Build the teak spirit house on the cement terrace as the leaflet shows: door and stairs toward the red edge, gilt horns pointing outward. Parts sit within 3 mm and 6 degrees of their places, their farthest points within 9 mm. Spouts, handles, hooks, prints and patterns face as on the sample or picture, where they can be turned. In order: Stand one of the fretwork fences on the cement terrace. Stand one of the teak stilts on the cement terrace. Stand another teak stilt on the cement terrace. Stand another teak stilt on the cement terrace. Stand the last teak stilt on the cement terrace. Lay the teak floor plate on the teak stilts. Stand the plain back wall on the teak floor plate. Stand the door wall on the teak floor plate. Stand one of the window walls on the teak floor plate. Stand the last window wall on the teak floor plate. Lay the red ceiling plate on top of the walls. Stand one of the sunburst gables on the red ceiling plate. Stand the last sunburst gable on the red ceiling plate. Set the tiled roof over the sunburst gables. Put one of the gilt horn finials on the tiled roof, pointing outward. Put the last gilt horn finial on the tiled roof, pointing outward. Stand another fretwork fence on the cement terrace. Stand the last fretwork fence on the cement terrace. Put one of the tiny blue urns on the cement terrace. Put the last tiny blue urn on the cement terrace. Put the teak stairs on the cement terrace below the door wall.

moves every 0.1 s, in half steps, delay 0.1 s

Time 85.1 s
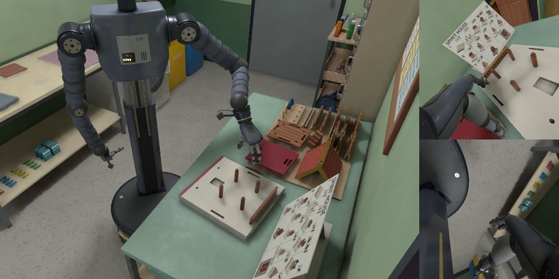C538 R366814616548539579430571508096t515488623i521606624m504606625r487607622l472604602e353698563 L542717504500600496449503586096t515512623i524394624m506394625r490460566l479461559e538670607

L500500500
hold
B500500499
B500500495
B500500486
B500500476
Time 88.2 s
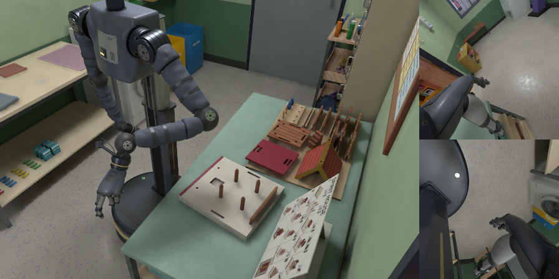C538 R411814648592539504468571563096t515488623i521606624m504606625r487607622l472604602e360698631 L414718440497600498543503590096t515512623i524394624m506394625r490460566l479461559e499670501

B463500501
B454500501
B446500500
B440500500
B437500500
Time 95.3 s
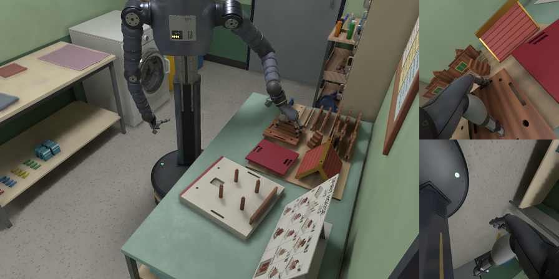C538 R428814692567539563435571526096t515488623i521606624m504606625r487607622l472604602e401698645 L598736571500600500416500554096t515512623i524394624m506392625r490460566l479461559e580675665

L484506512500490500500m500502500e487508504
L491504508501494501500
Lt500501499i499501500
L499496501
L499484501i499501501m500502501
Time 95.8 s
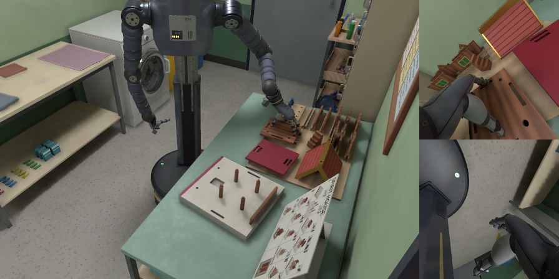C538 R428814692567539563435571526096t515488623i521606624m504606625r487607622l472604602e402698645 L595736574500600500413500548096t515512623i524393624m506393625r490460566l479461559e577676667

L499464501
L499450501t500499501
L500456500i501500500m500499500
L500472500m500499499
L501486499
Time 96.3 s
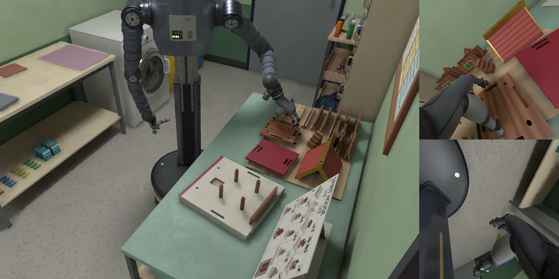C538 R428814692567539563435571526096t515488623i521606624m504606625r487607622l472604602e402698645 L595727574500600500412500548096t515512623i523396625m506394626r490460566l479461559e579674667

hold
hold
hold
L497500500501504499500t500492501i500508500m500509500
L496500501506510497500t500488501i500512500m500513500
L493502501510518496500t500488501i500512500m500513500e523480498
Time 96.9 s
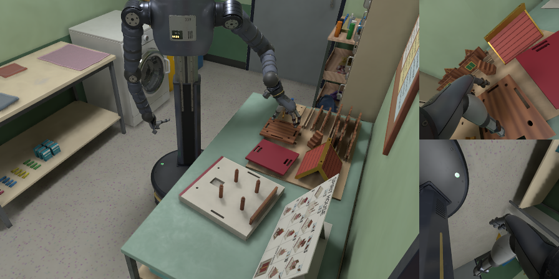C538 R428814692567539563435571526096t515488623i521606624m504606625r487607622l472604602e402698645 L595725574500600500413500549096t515510624i524397625m506395625r490460566l479461559e580674667

L491502503511526495500t500488500i500512500m500512500
L490500501513530493500t500488500i500513500m500512500
L489500503516532493500t500488500i500512500m500512500
L487500501516532493500t500488500i500512500m500512500
L487502501514532495500t500489500i500512500m500512500
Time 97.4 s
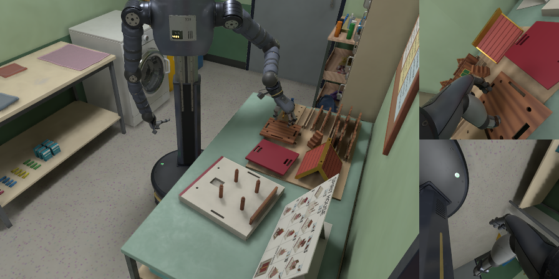C538 R428814692567539563435571526096t515488623i521606624m504606625r487607622l472604602e402698645 L593726575507599511427497568057t515490624i524419625m506417625r490460566l479461559e587667666

L487502504514532495500t500490500i500505500m500511500
L487500504516532493500t500492500i500505500m500505500
L487502504516532493500t500497500i500502500m500503500e530466482
L489502503516532493500t500501500i500501500
L489502503514532495500t500496499i500503499m500504499r500500499
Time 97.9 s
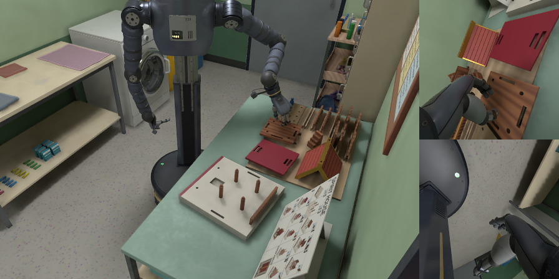C538 R428814692567539563435571526096t515488623i521606624m504606625r487607622l472604602e402698645 L590726576519596522451490587032t515477625i524430625m506430625r490460566l479461559e594659662

L487500501514534495500t500499500i500501500m500499500r500500501
L487502504516532493500t500495499i500502500m500501500r500500499
L487502504516532493500t500501500i500499500m500499500r500500501
L487500504514532495500t500501500i500499500
L487500504514532495500m500499500
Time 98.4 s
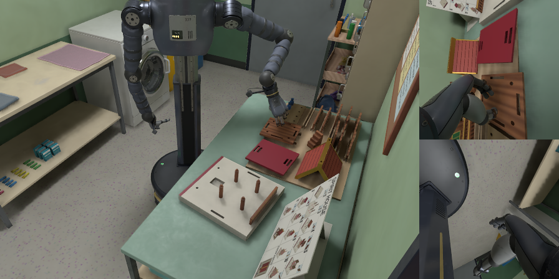C538 R428814692567539563435571526096t515488623i521606624m504606625r487607622l472604602e402698645 L587726577532590528479479595027t515474624i524432625m506431625r490460566l479461559e600652657

L487502504516532493500
L487502504516532493500
L487502504514532495500
L487502504514532495500
L486502505516532493500
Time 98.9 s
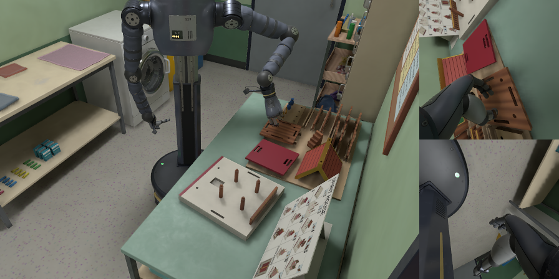C538 R428814692567539563435571526096t515488623i521606624m504606625r487607622l472604602e402698645 L584726578546584528507465594030t515476624i524431625m506430625r490460566l479461559e604646650

L486502505516532493500
L489502505516532493500
L489502505514532495500
L486502505514532495500
L486502505516532493500
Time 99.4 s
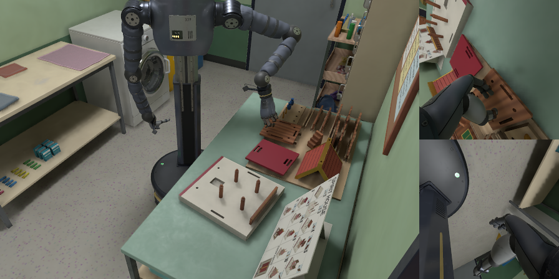C538 R428814692567539563435571526096t515488623i521606624m504606625r487607622l472604602e402698645 L581727580560577523531451582030t515476624i524431625m506430625r490460566l479461559e606644645

L489502505516532493500
L489502505516532493500
L489502505514532495500
L487502507514532495500
L488500508516532493500
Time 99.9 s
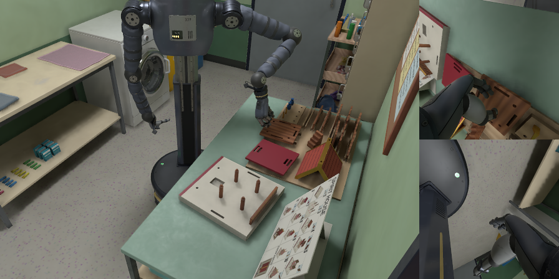C538 R428814692567539563435571526096t515488623i521606624m504606625r487607622l472604602e402698645 L578727581570570513550438561030t515476624i524431625m506430625r490460566l479461559e605646642

L488502508516532493500
L489502505516534493500
L489502505516532493500
L487502507514532495500
L488502508514532495500
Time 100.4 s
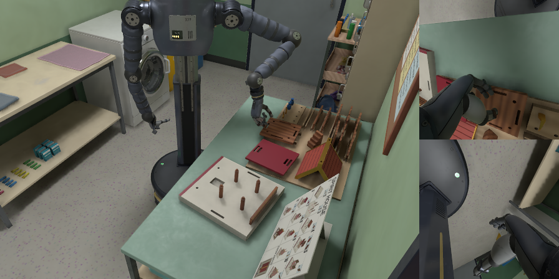C538 R428814692567539563435571526096t515488623i521606624m504606625r487607622l472604602e402698645 L576727582577564500560427533030t515476624i524431625m506430625r490460566l479461559e605648640

L490500507516532493500
L490500507516532493500
L490502507514532492500
L490502507514532492500
L490502507514530495500
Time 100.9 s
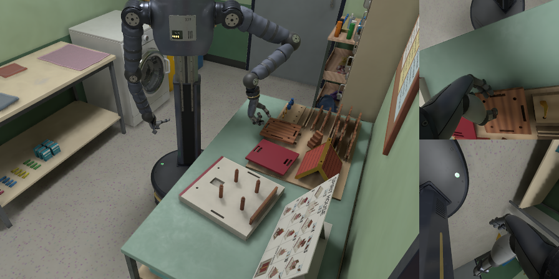C538 R428814692567539563435571526096t515488623i521606624m504606625r487607622l472604602e402698645 L573728584578560485561421503030t515476624i524431625m506430625r490460566l479461559e604650638

L491502508514528495500
L493500504510520496500
L497500503506512497500
L499500501
L500500500500502500500
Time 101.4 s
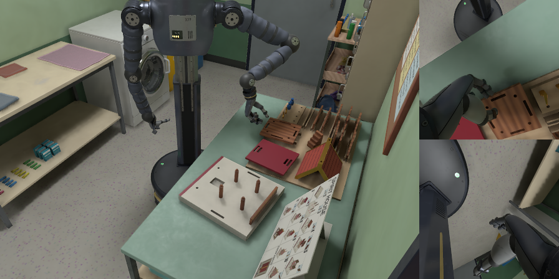C538 R428814692567539563435571526096t515488623i521606624m504606625r487607622l472604602e402698645 L571728585577559474556419482030t515476624i524431625m506430625r490460566l479461559e603652636

hold
hold
L501514501
L503530500
L506544500
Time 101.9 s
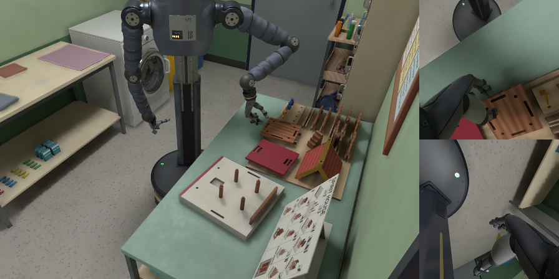C538 R428814692567539563435571526096t515488623i521606624m504606625r487607622l472604602e402698645 L571729585576559473556419481030t515476624i524431625m506430625r490460566l479461559e603653636

L509548497
L514534495
L519516493501502501500
L520504492
L520500492500500500500
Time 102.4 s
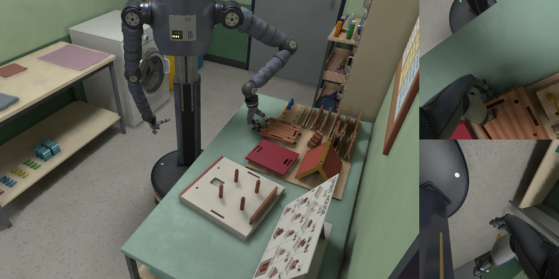C538 R428814692567539563435571526096t515488623i521606624m504606625r487607622l472604602e402698645 L575739583576559473556419480030t515476624i524431625m506430625r490460566l479461559e601656637

L517498492
L514498495
L509498497497500494500
L500496500496500490500
L494492503493500481500
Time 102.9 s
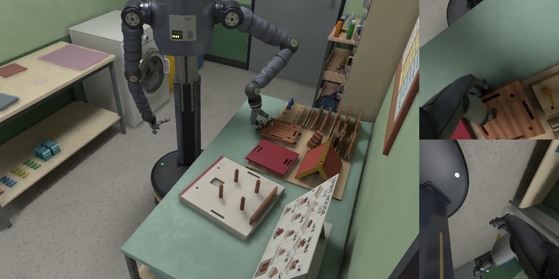C538 R428814692567539563435571526096t515488623i521606624m504606625r487607622l472604602e402698645 L578738582577558472554418481030t515476624i524431625m506430625r490460566l479461559e602654637

L491488503491500473500
L489488503488500467500
L489490503488500464500
L491492503488500467500
L491494503488500470500m500501500
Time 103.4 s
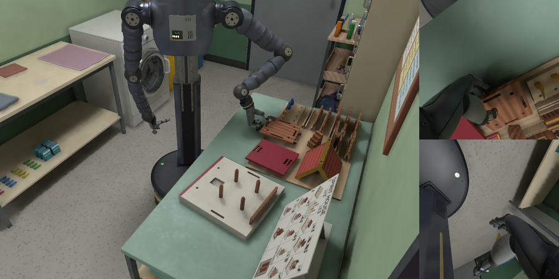C538 R428814692567539563435571526096t515488623i521606624m504606625r487607622l472604602e402698645 L577735582589534468532406488031t515476624i524430625m506430625r490460566l479461559e596664637

L494496503492500477500
L496498501495500486500
hold
L499500501500500497500m500502500
hold
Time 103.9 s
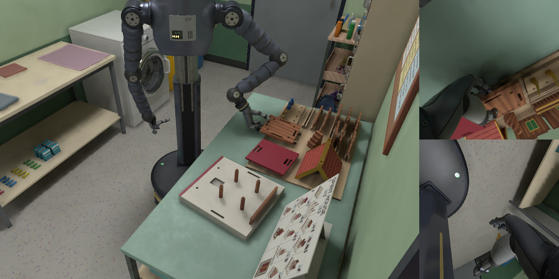C538 R428814692567539563435571526096t515488623i521606624m504606625r487607622l472604602e402698645 L576733583593515467514401495031t515476624i524430625m506430625r490460566l479461559e591671636

hold
Lt500496500i500504500m500501500
hold
Lt500496500i500505500m500500499
Lt500496500i500499500m500499500
Li500499500m500499500
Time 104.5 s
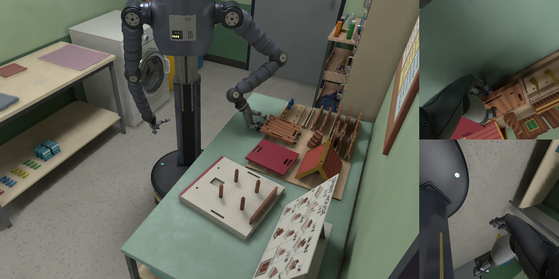C538 R428814692567539563435571526096t515488623i521606624m504606625r487607622l472604602e402698645 L575733583593515467514401495025t515472624i524433625m506431625r490460566l479461559e591671636

Lt500496500
Lt500497500
Lt500497500
Lt500497500
Lt500497500
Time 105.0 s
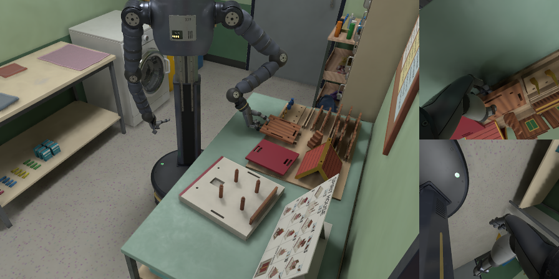C538 R428814692567539563435571526096t515488623i521606624m504606625r487607622l472604602e402698645 L575733583593515467514401495021t515467624i524432626m506430625r490460566l479461559e591671636

Lt500497500
Lt500497500
Lt499497500
Lt499497500
Lt500497500
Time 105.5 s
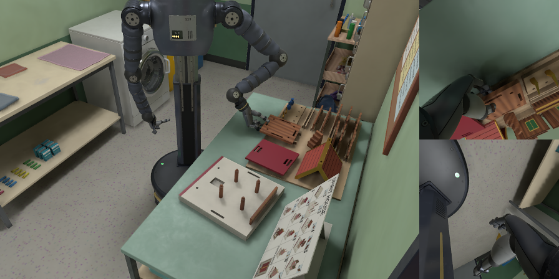C538 R428814692567539563435571526096t515488623i521606624m504606625r487607622l472604602e402698645 L575733583593515467514401495017t515463624i524432626m506430625r490460566l479461559e591671636

Lt500497500
Lt500497500
Lt500497500
Lt500499499i499503499m500502499r500500499
Lt501490495i499507498m500506498r500499498l500499499
